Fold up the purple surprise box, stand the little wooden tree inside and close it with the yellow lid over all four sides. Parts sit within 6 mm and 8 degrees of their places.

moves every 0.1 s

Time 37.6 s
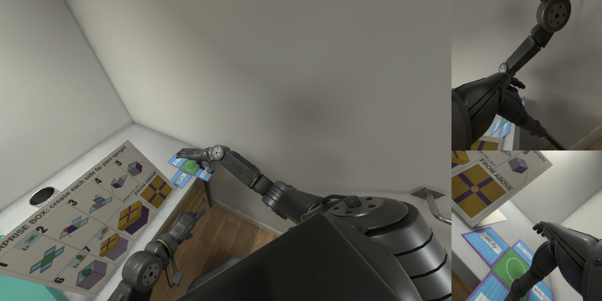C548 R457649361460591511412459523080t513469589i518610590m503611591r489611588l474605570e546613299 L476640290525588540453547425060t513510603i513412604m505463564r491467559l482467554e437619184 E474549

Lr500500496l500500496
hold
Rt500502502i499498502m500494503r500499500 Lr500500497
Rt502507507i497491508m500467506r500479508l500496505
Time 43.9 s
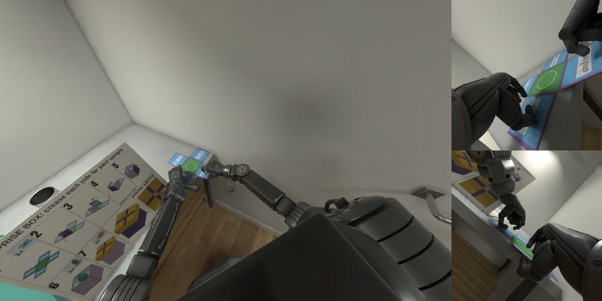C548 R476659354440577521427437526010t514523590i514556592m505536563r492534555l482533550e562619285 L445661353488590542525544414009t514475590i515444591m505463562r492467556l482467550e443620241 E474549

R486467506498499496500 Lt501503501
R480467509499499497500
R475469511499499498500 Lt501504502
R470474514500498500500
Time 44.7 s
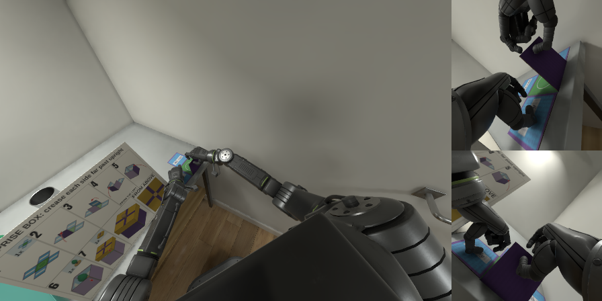C548 R457644363440578518426437524010t514523591i514556592m505536563r492534555l482533550e553613299 L445661353488590542525544413010t514476590i515444591m505463562r492467556l482467550e443620241 E474549

R470513510502497505500
R477522505500497499500
R485528501498497492500t501500500
R494530498496498485500
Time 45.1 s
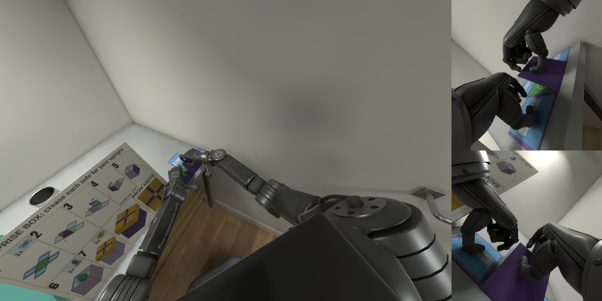C548 R450652365441579515423439521010t515523590i514556592m505536563r492534555l482533550e540612300 L445661353488590542525543413010t514476591i515444591m505463562r492467556l482467550e443620241 E474549

R500528497495499481500
R504525497495500480500 Lt501505501
R505521497496500482500i501495497
R503511500497500488500t499499500i500498499
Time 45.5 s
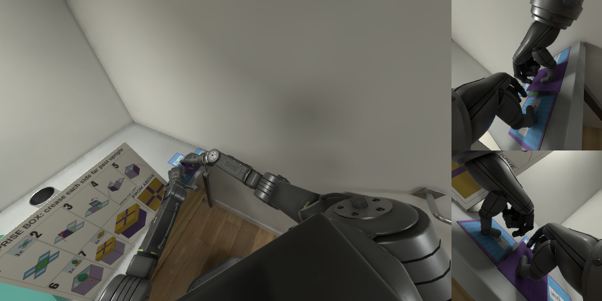C548 R451660364459591510412458523010t515524590i514557591m505536563r492534555l482533550e539609305 L445661353488590542525543413010t515477591i515444591m505463562r492467556l482467550e443620241 E474549

R502505500
Rt499498501i500499500 Lt501505501
Rt498497501
Rt498496501
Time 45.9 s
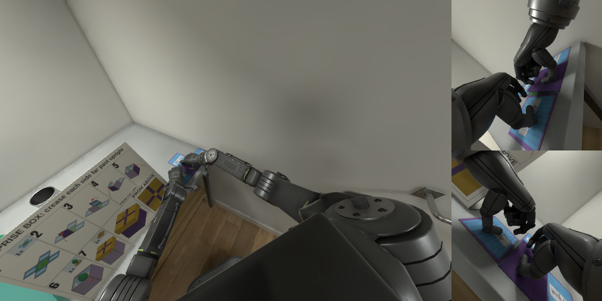C548 R451661364463592509411462524008t515526590i514556591m505536563r492534555l482533550e538607307 L445661353488590542525544413010t515477590i515444591m505463562r492467556l482467550e443620241 E474549

Rt498495501 Lt501506501
Rt498495502
R500501500501500502500t498495502
R499494500503500509500t498495502
R498485501504500517500t498495501
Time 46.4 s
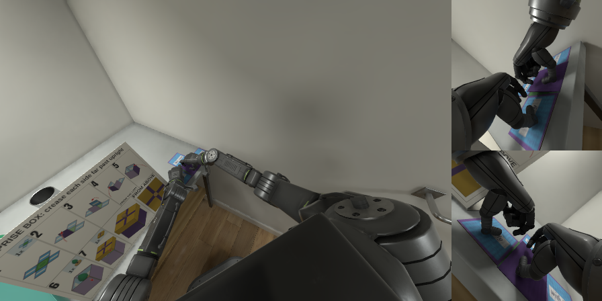C548 R451660364459590511413457523011t514522591i514556591m505536563r492534555l482533550e539608306 L445661353488590542525544413010t515477590i515444591m505463562r492467556l482467550e443620241 E474549

R497474502506500523500t498496501 Lt500506501
R498467503507501524500
R504467501506502519500 Lt501505500
R511470499503503510500t501502499e522506493 Lt501506500
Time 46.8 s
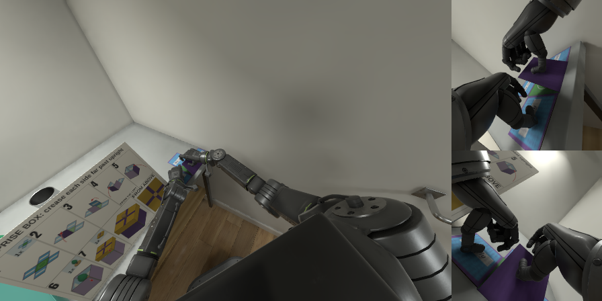C548 R450649365438577517426436521014t513519592i514556591m505536563r492534555l482533550e539612300 L445660353488590542525543413011t514477589i515444591m505463562r492467556l482467550e443620241 E474549

R516477496497501495500t501503499
R518484493492499480500 Lt501507501
R521493491489501471500 Lt501508502
R523498492488507467500 Lt501509502
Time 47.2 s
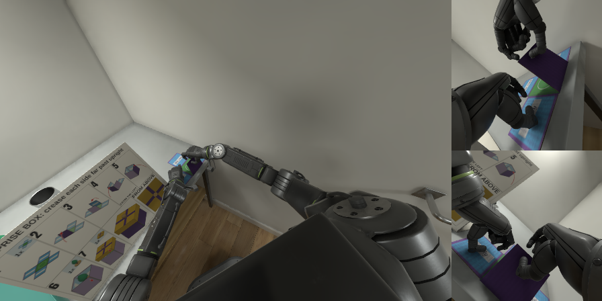C548 R457645362457590510414456526011t514522591i514556591m505536563r492534555l482533550e552607308 L445661353488590542525543413011t514478589i515444591m505463562r492467556l482467550e443620241 E474549

R522501494490515470500
R519501497492520475500
R512499500495517484500
R506499500
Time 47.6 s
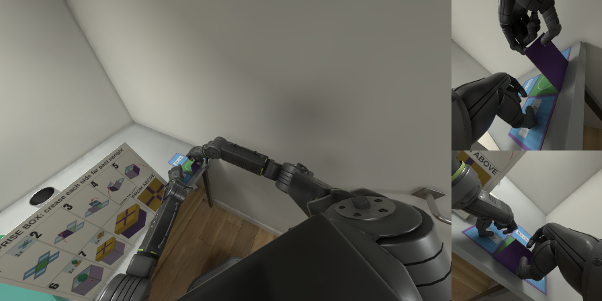C548 R464646361484599507413483545011t514522591i514556591m505536563r492534555l482533550e556602311 L445661353488590542525543413011t514478589i515444591m505463562r492467556l482467550e443620241 E474549

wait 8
Lt502508501
hold
hold
hold
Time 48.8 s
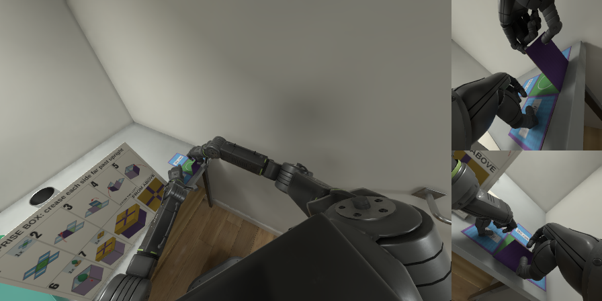C548 R464646361485599506413484547011t514522591i514556591m505536563r492534555l482533550e555603311 L445661353488590542525543413011t515478589i515444591m505463562r492467556l482467550e443620241 E474549

Lt503508501
Lt502508501
Lt503508501
hold
hold
Lt504507500
hold
hold
hold
Lt503508501
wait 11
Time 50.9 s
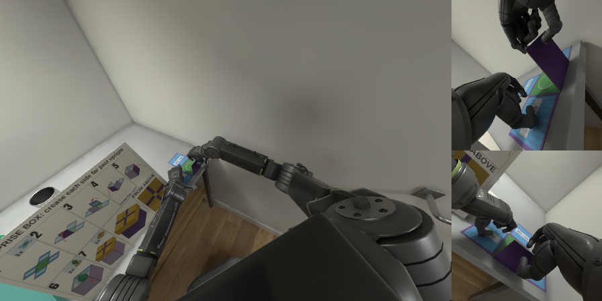C548 R464646361485599506413484547011t514522591i514556591m505536563r492534555l482533550e555603311 L445661353488590542525543413012t516478588i515444591m505463562r492467556l482467550e443620241 E474549

hold
hold
hold
hold
hold
hold
hold
hold
hold
Lt503507501
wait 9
R501500499501502501500t501502500i501497500 Lt501509502i499497500
R502500499502503502500t501504500i501495500 L500504498
R503500499502504503500 L500500498
R503499499502504503500t500503500i500495500 L500495496t502510501
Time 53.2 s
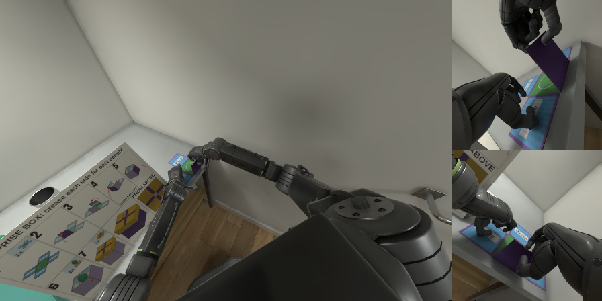C548 R464646361484598508415482549006t515525591i515552592m505536563r492534555l482533550e556604310 L445661353488590542525543413015t516480589i514441591m505463562r492467556l482467550e443619240 E474549

R503499498502505503500t500502500i500495500 L501490485502501500500t502509501
R502500497502505503500t500502500i500495500 L502486471502504500500
R502499497502503503500t500502500i501495500 L503483456502507500500t499497500
R501500496502502503500t500503500i501495500 L505481445502509500500t497493500
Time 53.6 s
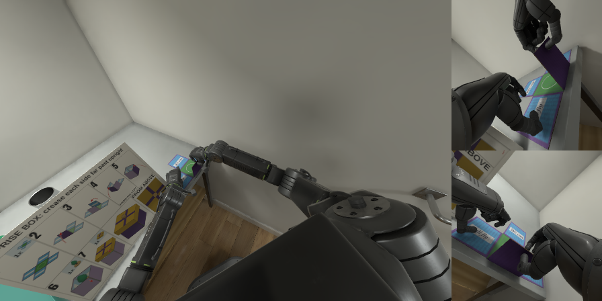C548 R465646361481597511418478553001t515528591i516547592m505536562r492534555l482533550e558605307 L445657345489589543522545413023t517488590i514441591m505463562r492467556l482467550e439622231 E474549

R498500493501505502500t500504500i501495500 L506479440502510501500t497493500e469503443
R493501490501509501500t500504500 L506479439502510501500t498495500e468499444
R489501488500516500500t500505500 L505481445502509500500
R487501489500523499500t500504498i500496497 L504484454501508500500
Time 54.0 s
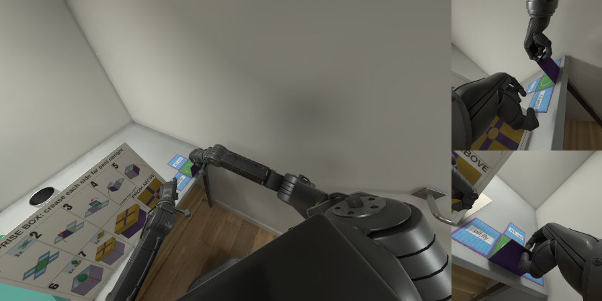C548 R464646359480597513422476558000t515531591i516543592m505536563r492534555l482533550e556609303 L447650327493588546513547412016t514481590i514441591m505463562r492467556l482467550e429623212 E474549

R485500491500529500500t502512492i503488490m500500498r500500498l500500498 L503489470
R484500492501533500500t504519485i505481483m500500497 L502494485500503500500
R483500493501533500500t504521483i505480481r500500497l501500498e457513477
R484500494501531499500t505522484i506479481m500500497l501500498e459506485
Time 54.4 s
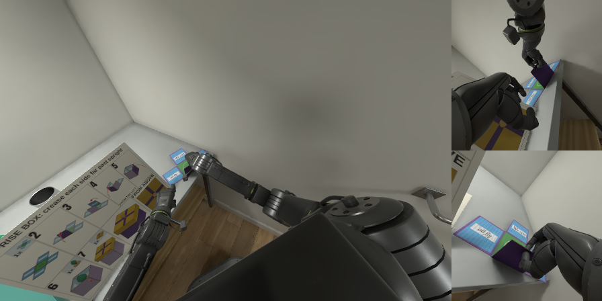C548 R459646356486597519449476583000t514532590i516542591m505536560r492534553l482533548e543616294 L448647318495588547508547412015t514480590i514441591m505463562r492467556l482467550e426621206 E474549

R487499496501524499500r500500498 L501500499
R490499497501518500500m500500497r500500498l500500498
R494499498m500500497r500500498l500500498
R498499499500505500500 L501499499
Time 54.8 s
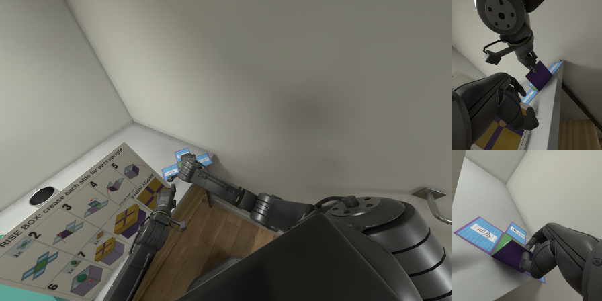C548 R455646355491597522470476592000t514532591i516542592m505536557r492534551l482533546e534617291 L448647318496588547508547412015t514480590i514441591m505463562r492467556l482467550e426621206 E474549

R500499499m500500498r500500498l500500498
hold
Rt505522483m500501498r500501498l500501499
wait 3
R502500500m500500499r499501499l500501499 L502500500
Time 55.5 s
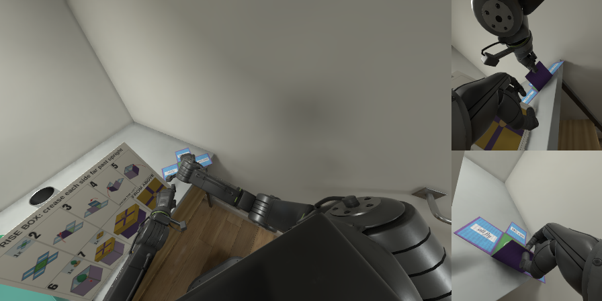C548 R455646355492597522471476593000t514532591i516542592m505538553r492534548l482534544e533617291 L448647318496588547508547412015t514480590i514441591m505463562r492467556l482467550e426621206 E474549

hold
hold
L501499499
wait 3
Rt503512493i503488492
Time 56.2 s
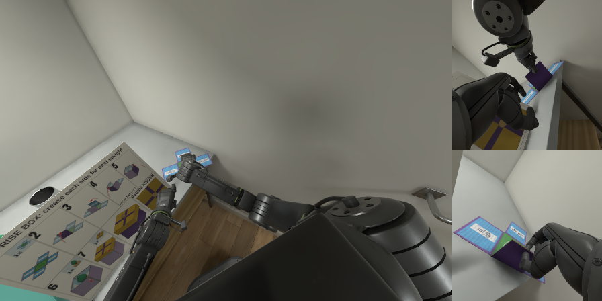C548 R455646355492597522471476593000t514532591i516542592m505537553r491535547l482535543e534617291 L448647318496588547508547412015t514480590i514441591m505463562r492467556l482467550e426621206 E474549

Rt500500501i500499500
Rt500499500i500501500
Rt500498500i500502501
Rt500498499i500502500
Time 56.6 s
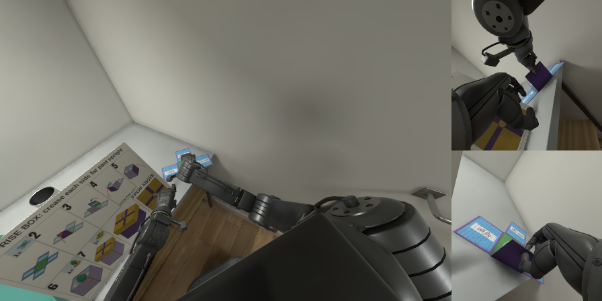C548 R455646355492597522471476593000t514531591i516544593m505537553r491535547l482535543e534617291 L448647318496588547508547412015t514480590i514441591m505463562r492467556l482467550e426621206 E474549

Rt500497499i499503500
Rt500492499i498510499m500499504r500499503l500500502
Rt500491500i498512499m500499506l500499503
Rt501495500i499509499m500499507r500498504l500498505
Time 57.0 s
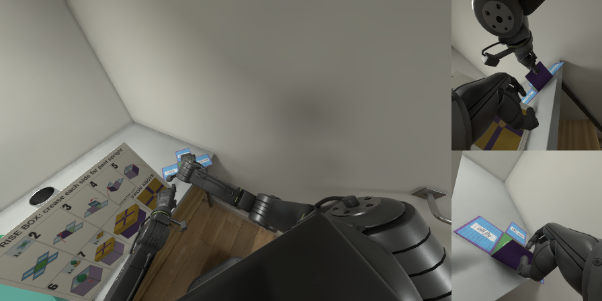C548 R455646355492597522471476593009t514523590i515554592m505536557r491534550l482534545e534617291 L448647318496588547508547412015t514480590i514441591m505463562r492467556l482467550e426621206 E474549

Rm500500505r500500505
R501497499m500500504r500500504l500500502
R501493499l501500501
R501486499r500500502l501500501
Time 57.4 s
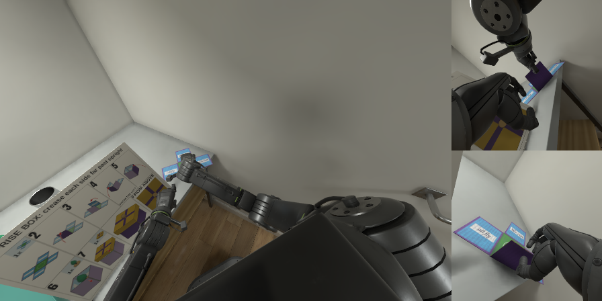C548 R455645355492597522471476593011t515523590i514556591m505536562r491534554l482533548e534617291 L448647318496588547508547412015t514480590i514441591m505463562r492467556l482467550e426621206 E474549

R501478499
R506478497502495501500l500500501
R516485491504487504500l500500501
R528497485507476507500 L502498508499497499500
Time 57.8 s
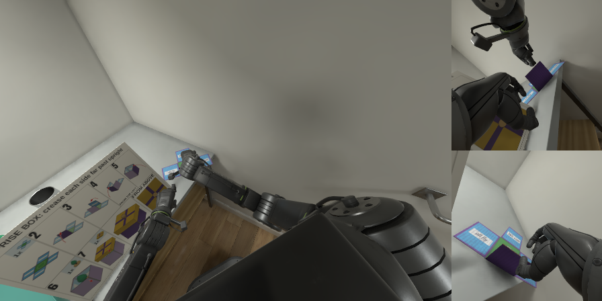C548 R458639354488596524464473589011t515523590i514556591m505536562r492534555l482533549e538617292 L449647318496588547508547412015t514480590i514441591m505463562r492467556l482467550e426621206 E474549

R538505478510467510500e587498499 L506494523497493499500
R544514475511461512500 L511490542494487498500e527506550
R546524473511459513500 L515487557492483497500e529501572
R546535473511459513500 L517485567491479496500e528491587
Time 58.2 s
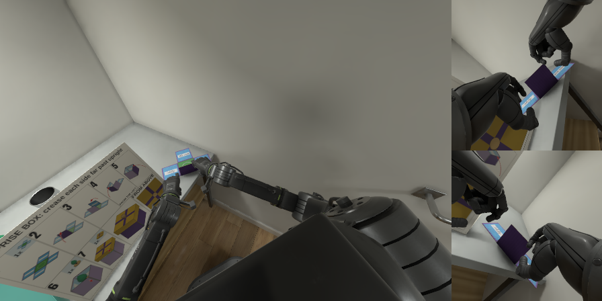C548 R470644346464590526434456561011t515523590i514556591m505536562r492534555l482533550e567614292 L451644333492591540523541411015t514480590i514441591m505463562r492467556l482467550e433623220 E474549

R545542474511460513500 L516483571490478496500e531481592
R542543476510463512500 L516483567491479496500e529470589
R539539480508468511500 L514484558492482497500e523463579
R530529485506476508500 L510493542494486498500e512465560
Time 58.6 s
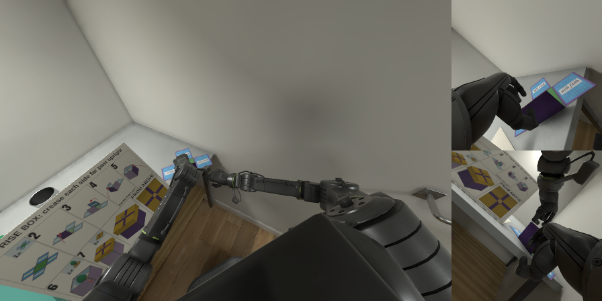C548 R481656338445582519423442528011t515523590i514556591m505536562r492534555l482533550e584603296 L456641352489595528543531415015t514480590i514441591m505463562r492467556l482467550e442615249 E474549

R518516491503485504500 L505507523e502476536
R508506495 L501517508e496487517
L499518500e494494507
L499513498e495497503
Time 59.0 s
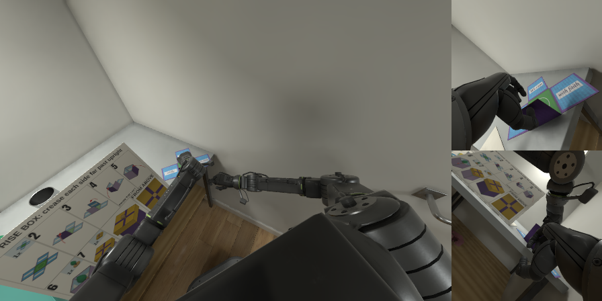C548 R486660336440579513423439517011t515523590i514556591m505536562r492534555l482533550e585600300 L457645358487596525549528417015t514480590i514441591m505463562r492467556l482467550e442609258 E474549

hold
hold
hold
hold
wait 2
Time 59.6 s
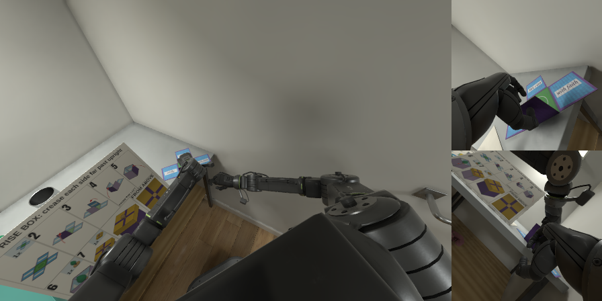C548 R486660336440579513423439517011t515523590i514556591m505536562r492534555l482533550e585599300 L457646358488596525549528417015t514480590i514441591m505463562r492467556l482467550e441608259 E474549

R499499499 L499499499
R498499498 L498499498
hold
L499499498
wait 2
L500499497t500497500i500505500
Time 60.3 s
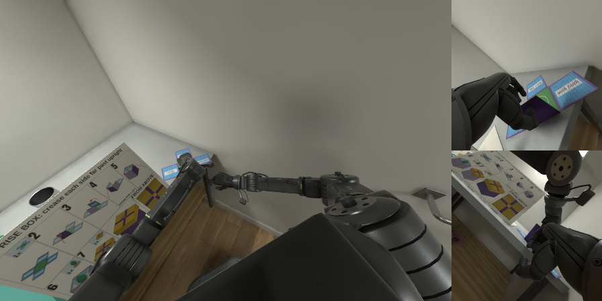C548 R486660336440579513423439517011t515523590i514556591m505536562r492534555l482533550e585599300 L457646358488596525549528417015t514480590i514441591m505463562r492467556l482467550e441608258 E474549

L500499496e494499500
L500499494501501500500e491498500
L501499494t500497500i500505500e490498500
L501500494501501501500i500505500
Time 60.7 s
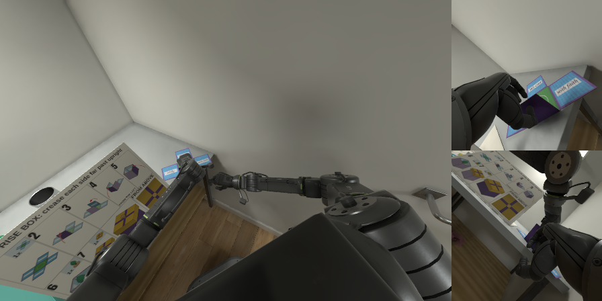C548 R486660336440579513423439517011t515523590i514556591m505536562r492534555l482533550e585599300 L457646357488596526548528417010t514477590i515446592m505463562r492467556l482467550e438608258 E474549

L501500494501501501500t500497500i500505500
L501500493503501502500t500497500i500505500
L501500493505501502500t500497500i500505500
L501501493507500503500t500497500i501505500
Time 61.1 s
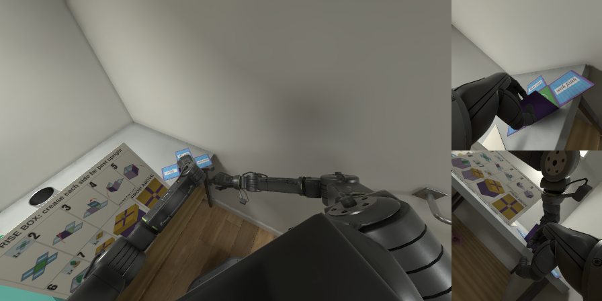C548 R486660336440579513423439517011t515523590i514556591m505536562r492534555l482533550e585599300 L458646355486595528547532418003t514473590i515452592m505463562r492467556l482467550e437609256 E474549

L502501493508501503500t500497500i501505500
L501501491508504503500t500496500
R499499500500501501500 L498501489506509502500t500496500i500503499
R496497502500504501500 L493501487504515501500t500496500
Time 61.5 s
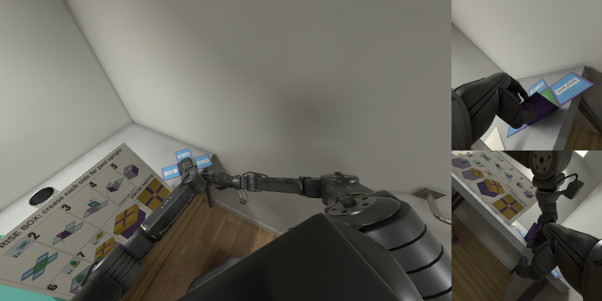C548 R486660336440579513423439517011t515523590i514556591m505536562r492534555l482533550e585600300 L458646353484591537542540419000t514470591i516457592m505463562r492467556l482467550e435612252 E474549

R492495504501508502500 L489501484502522500500t500500499
R489493505501510502500 L485500483501527500500t501492495i502509494m500500499r500499499l500500499
R488493506501511502500 L483500483500531500500t503484489i504516487m500500497r500500498l500500498
R488493507501512502500 L483500484500533500500t504478485i505519483r500500497
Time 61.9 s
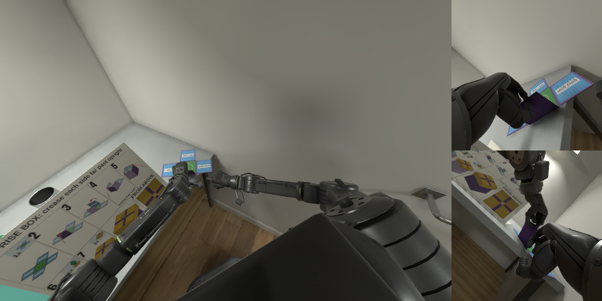C548 R483658338440578520426437524011t515523590i514556591m505536562r492534555l482533550e584604295 L454647348495591542517542411000t514468590i516458591m505463561r492466555l482467549e420611245 E474549

R488493507501512502500 L483500485500534499500m500500497l501500498
R489493507501512502500 L483499488500532499500t504478484i505520482m500500497r500500498l501500498
R490494506501511502500 L483499490500529499500r500500498
R493496504501508502500 L486499493500523499500m500500497r500500498l500500498
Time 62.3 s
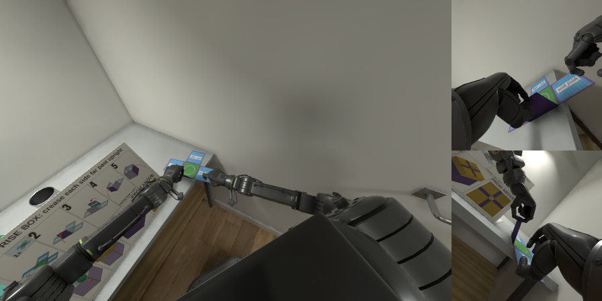C548 R479656342442576528432435533011t515523590i514556591m505536562r492534555l482533550e580611288 L450647344510591541483542411000t514468590i516458591m506463557r492467552l483467547e404600242 E474549

L489499495500517499500
L493499497m500500498r500500498l500500498
R500499499500501500500 L496499499m500500498r500500498
R500499499
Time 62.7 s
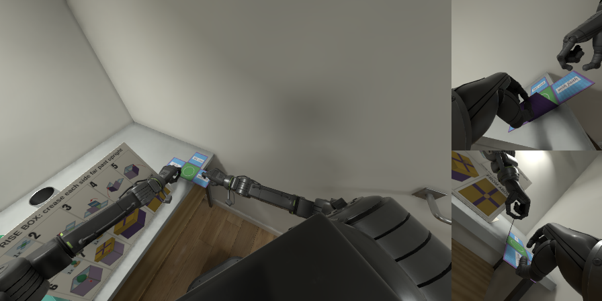C548 R478656342442575531434434535011t515523590i514556591m505536562r492534555l482533550e579613285 L447647343517591539470542414000t514467590i516458591m506463555r492467550l482467545e398593244 E474549

hold
Lm500499498r500499499l500499499
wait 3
Lr499499499l500499499
L501500499
hold
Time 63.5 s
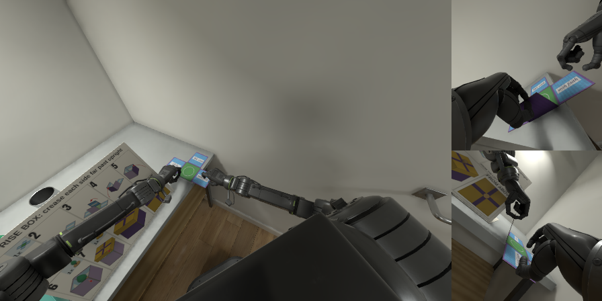C548 R478656342442575531434434536011t515523590i514556591m505536562r492534555l482533550e579613285 L447647343517591539470542414000t514467590i516458592m506462552r492465548l482466543e398593244 E474549

hold
R503506499500501500500 Lr500499499
R504514500500503499500
R502521501
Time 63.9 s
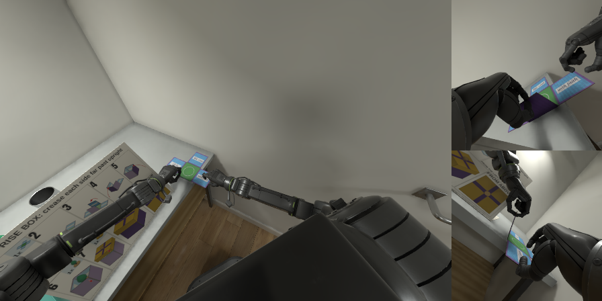C548 R479659342443576532434435537011t515523590i514556591m505536562r492534555l482533550e578614284 L447647343517591539470542414000t514468590i516458592m506462552r491464547l482465543e398593244 E474549

R497522502
R492516504501500500500
R489507505
R490497505
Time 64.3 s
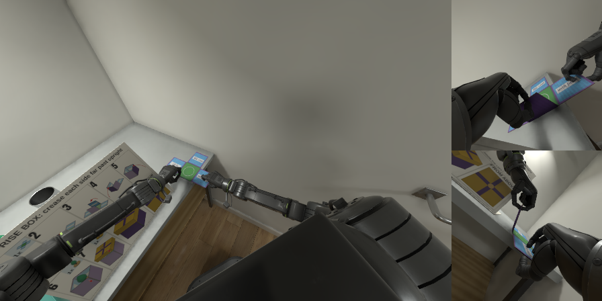C548 R476664344443575533434434537011t515523590i514556591m505536562r492534555l482533550e573616284 L447647343517591539470542414000t514468590i516458592m506462552r491464547l482465542e398593245 E474549

R493490503499500499500
R494483503498500498500
R494477503498500497500
R491471505498499496500
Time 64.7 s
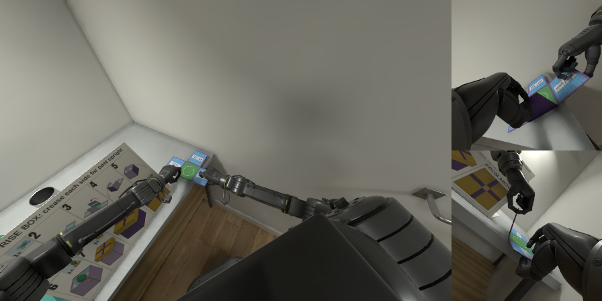C548 R474658345445578531433437538011t515523590i514556591m505536562r492534555l482533550e573615287 L447647343517591539470542414000t514468591i516458592m506462552r491464547l482465542e398593244 E474549

R487467507498499495500
R482467510498499496500
R477469513499499498500
R472475516500498500500
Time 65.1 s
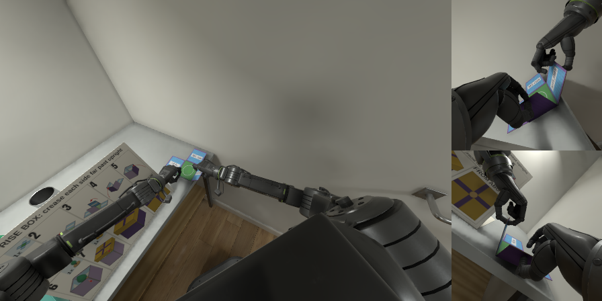C548 R468648349448580529430440539011t515522590i514556591m505536562r492534555l482533550e573611294 L447647343517591539470542414000t514468591i516458592m506462552r491464547l482465542e398593244 E474549

R468480517501498502500
R466488518502499503500t499501500
R466496517502499504500
R469505516503499505500
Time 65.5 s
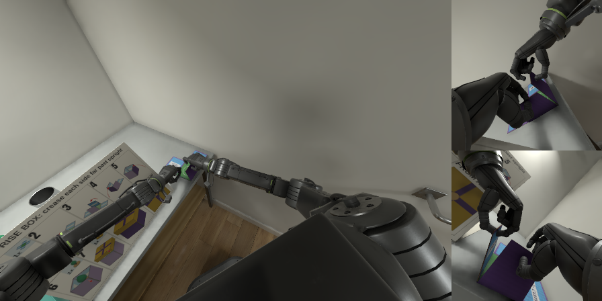C548 R456644356445578529431437536011t514523591i514556591m505536562r492534555l482533550e563610301 L447647343517591539470542414000t514468591i516458592m506462552r491464547l482465542e398593244 E474549

R473513514t500501500
R480522509500500499500
R488528505496500493500
R496530501493500487500
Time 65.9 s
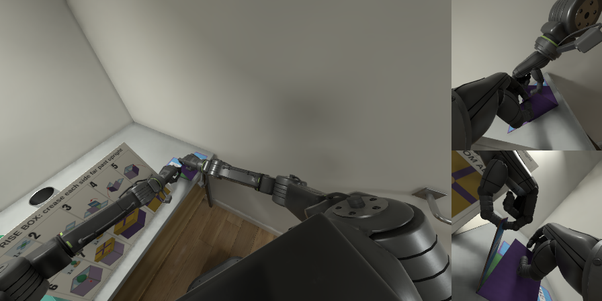C548 R450651359445578529431438536010t514523590i514556591m505536562r492534555l482533550e552609304 L447647343517591539470542414000t514468591i516458592m506462552r491464547l482465542e398593244 E474549

R502528499491500483500
R504524497491501482500
R504518498492501484500t501499500
R503511499495500489500
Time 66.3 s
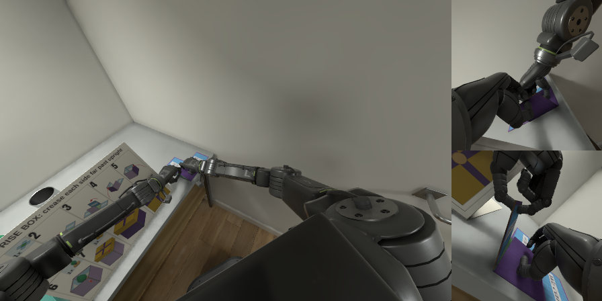C548 R450660358463591520420458542009t514524590i514556591m505536562r492534555l482533550e549605310 L447647343517591539470542414000t514468591i516458592m506462552r491464547l482465542e398593244 E474549

hold
R502503499t500497501
hold
Rt500495502
Rt500494502
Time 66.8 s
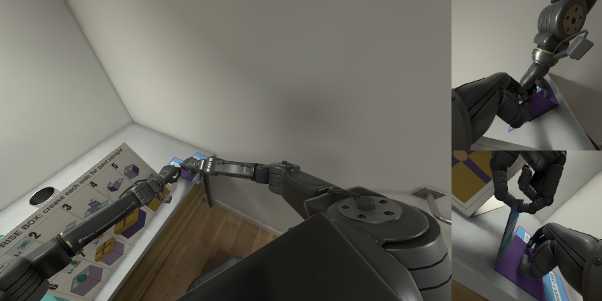C548 R451661358466592518418461543008t515526589i514556591m505536562r492534555l482533550e548602313 L447647343517591539470542414000t514468591i516458592m506462552r491464547l482465542e398593245 E474549

hold
R501501499501500502500t500493502
R500494499504500508500
R498485500508500515500
R497475501511500521500t500495501
